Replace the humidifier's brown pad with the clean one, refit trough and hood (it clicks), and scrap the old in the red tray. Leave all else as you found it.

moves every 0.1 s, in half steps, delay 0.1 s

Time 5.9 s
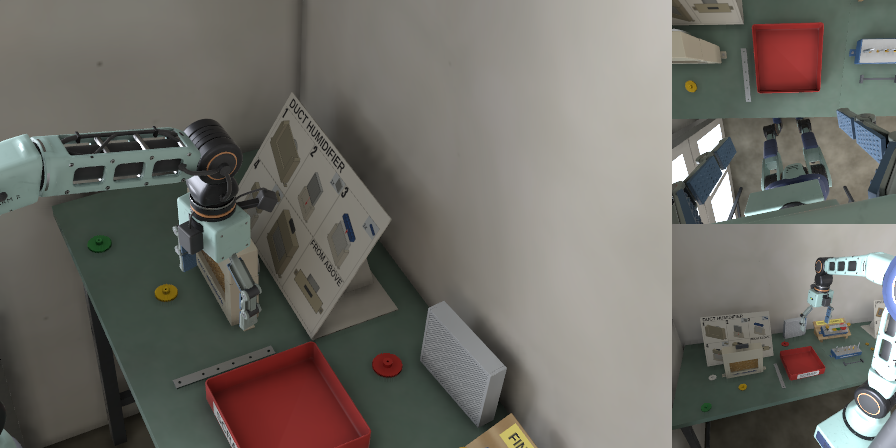C544 R466787504500600500566500425138e393702459

hold
B502500494
B508500480
B515499462
B521498448
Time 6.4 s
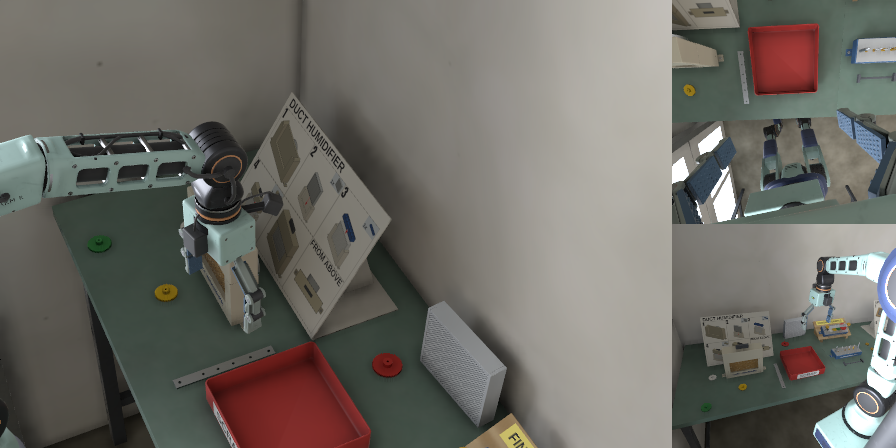C544 R471787501500600500562500421138e396702460

B524498441
B523498443
B519498452
B513499466
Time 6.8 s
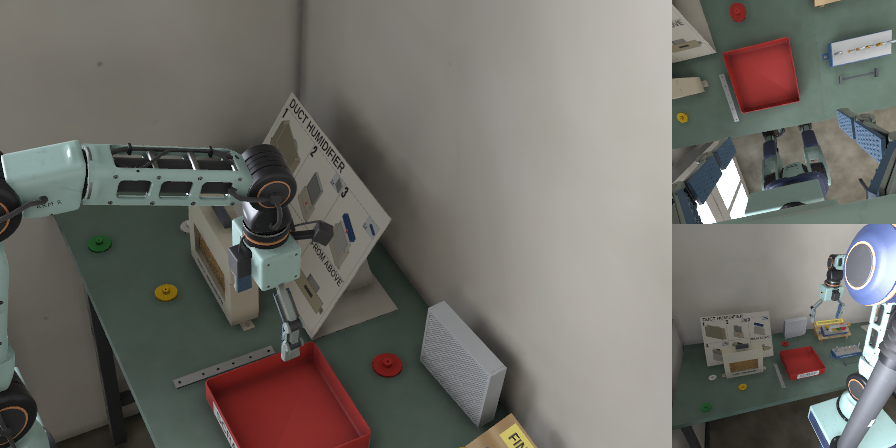C544 R488787489499600500548500412138e406702462

B506500485
hold
hold
hold
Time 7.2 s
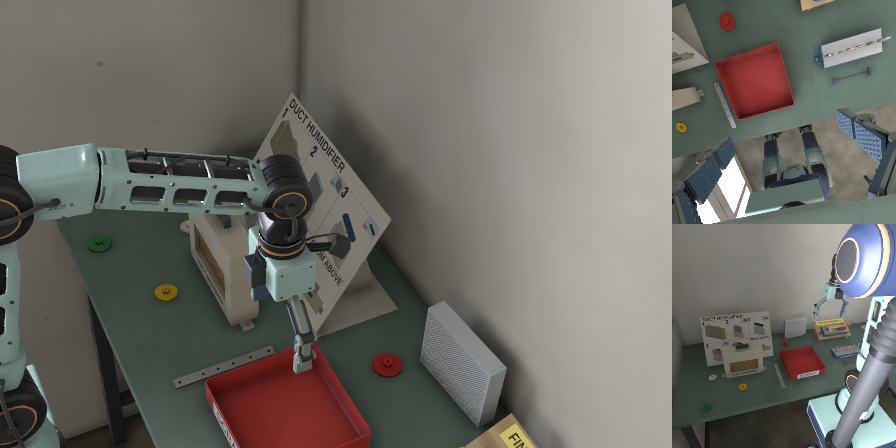C544 R490787487499600500545500411138e408702462

hold
hold
R492506521500496500460
R485512544500490500460
R476518573500482500460
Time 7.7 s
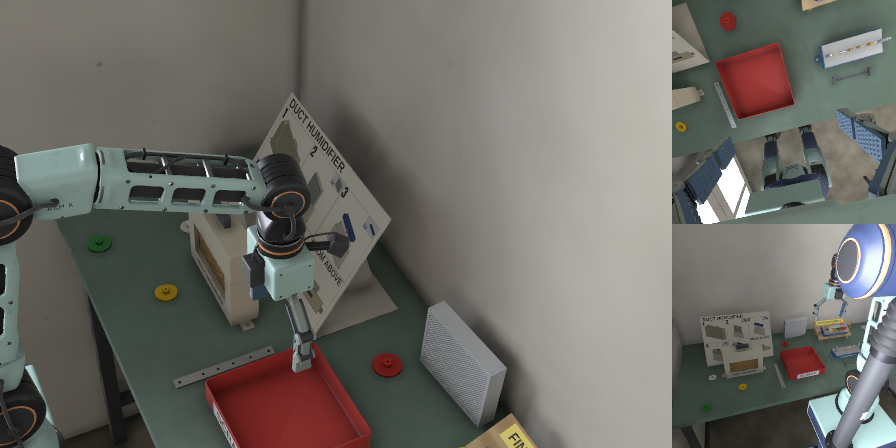C544 R489788490500600500547500412138e408703463

R470522590500474500500
R469526596500466500460
R470524592500464500460
R472522586502464500460
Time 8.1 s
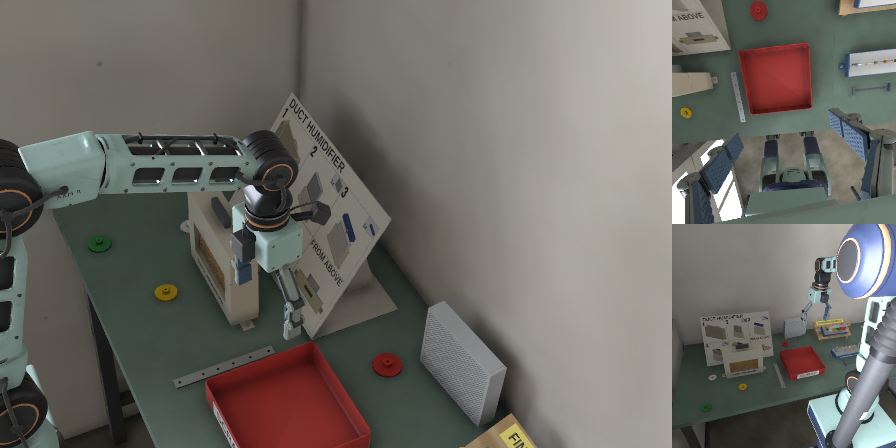C544 R483793510500600499565500424108e410703468

R475520579502464500460
R476518573502464500460
R478518571502464500472
R478518569502462500500
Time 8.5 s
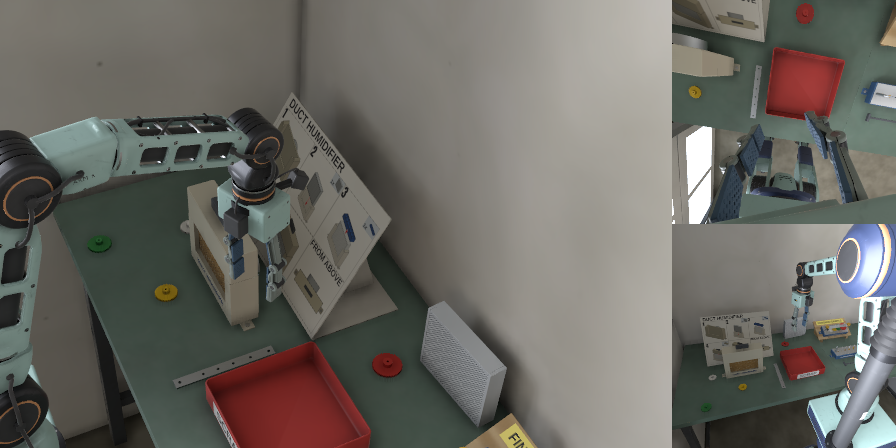C544 R478797527500600499583500445050e413705474

R478516569500462500500
R478516569500464500500
R478518567502464502500
R478518567502464502500
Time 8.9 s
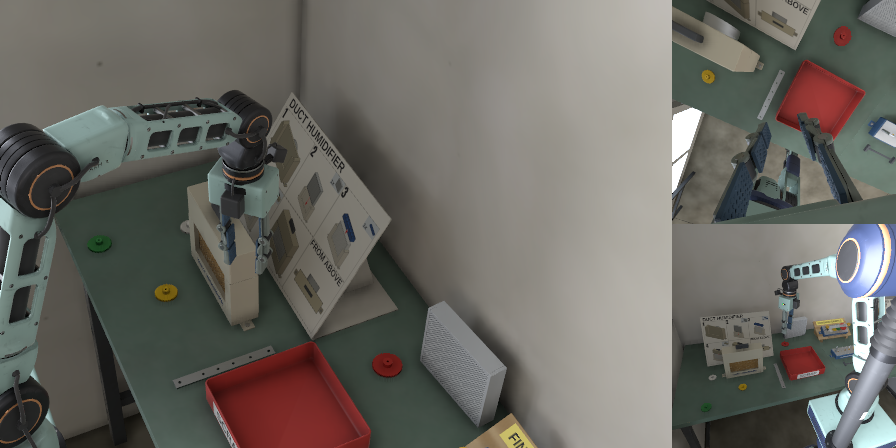C544 R474801540500600499595500467044e416707480

R478518567502464500500
R476518571502464500500
R478518569502464500500
R476518573500464500500
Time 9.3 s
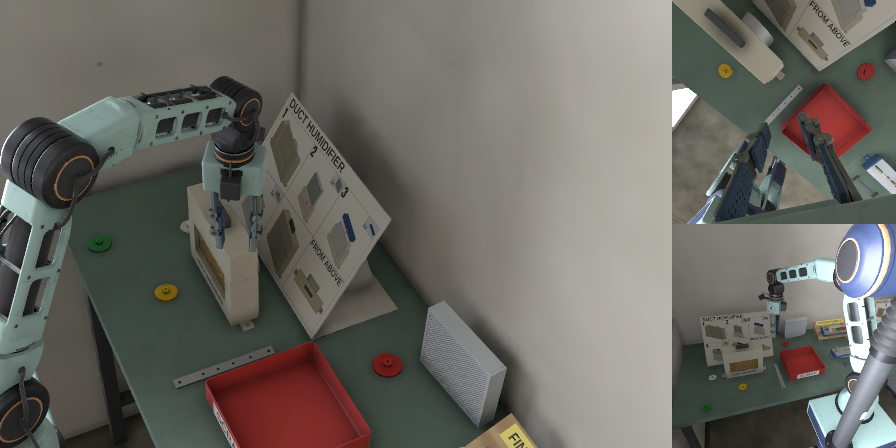C544 R468805557499600500600501498044e421712490

R475520577500464500500
R473522584502462498500
R472522588502464498500
R468522592502468500500
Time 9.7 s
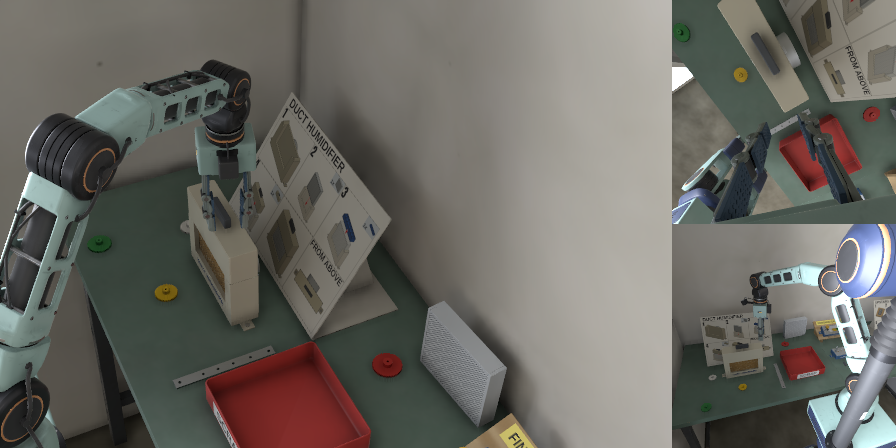C544 R463809575500600499596500526044e424719502

R471526594502470500500
R475522577502478500500
R482514554502488500500
R491506527502494500500
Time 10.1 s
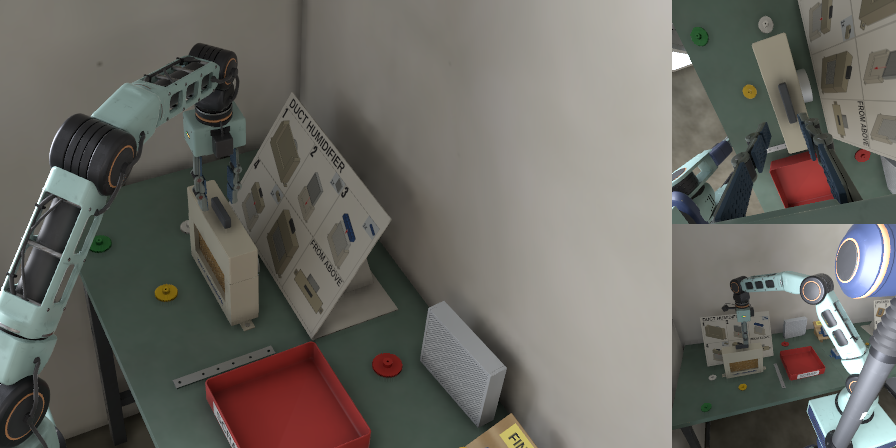C544 R457814592500600499590500544044e426727512

R497502510
hold
hold
R508510499
